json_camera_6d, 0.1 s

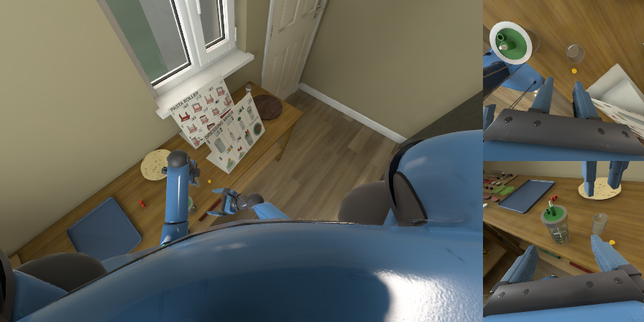R -136 195 791, -85 12 51, 15 -87 46, 94. L -230 86 807, 0 41 91, 9 -91 40, 36. Base. Camera 956, 0 -46 -89
{"right": {"position": [-0.136, 0.195, 0.791], "rotation": [-0.497, -0.475, -0.726, 0.155, -0.872, 0.464], "gripper": 0.094}, "left": {"position": [-0.230, 0.086, 0.807], "rotation": [-0.996, -0.085, 0.034, 0.092, -0.910, 0.404], "gripper": 0.036}, "base": [0.000, 0.000, 0.000]}

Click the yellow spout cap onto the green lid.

{"right": {"position": [-0.107, 0.180, 0.764], "rotation": [-0.593, -0.481, -0.646, 0.207, -0.866, 0.456], "gripper": 0.094}, "left": {"position": [-0.218, 0.084, 0.852], "rotation": [-0.999, -0.042, 0.023, 0.048, -0.906, 0.421], "gripper": 0.036}, "base": [0.000, 0.000, 0.000]}
